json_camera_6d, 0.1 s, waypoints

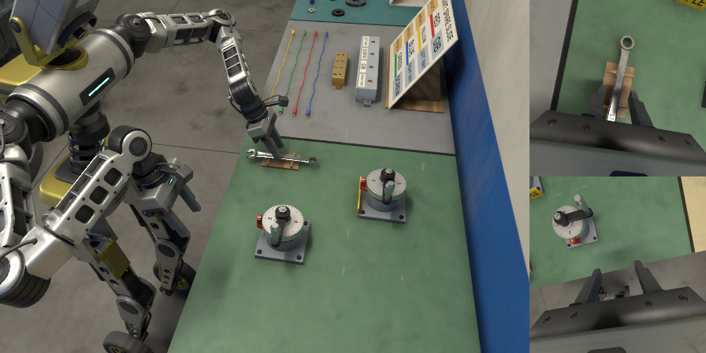R -156 87 922, 41 70 58, -23 70 -68, 58. L 39 -80 1306, 47 71 52, -22 67 -71, 39. Base. Camera 1780, -4 -70 -71
{"right": {"position": [-0.156, 0.087, 0.922], "rotation": [0.883, -0.147, -0.445, -0.227, 0.697, -0.680], "gripper": 0.058}, "left": {"position": [0.039, -0.080, 1.306], "rotation": [0.855, -0.215, -0.471, -0.225, 0.665, -0.712], "gripper": 0.039}, "base": [0.000, 0.000, 0.000]}

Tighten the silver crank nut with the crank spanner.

{"right": {"position": [-0.157, 0.087, 0.922], "rotation": [0.887, -0.153, -0.436, -0.216, 0.697, -0.684], "gripper": 0.058}, "left": {"position": [0.036, -0.126, 1.259], "rotation": [0.854, -0.218, -0.473, -0.223, 0.668, -0.710], "gripper": 0.039}, "base": [0.000, 0.000, 0.000]}
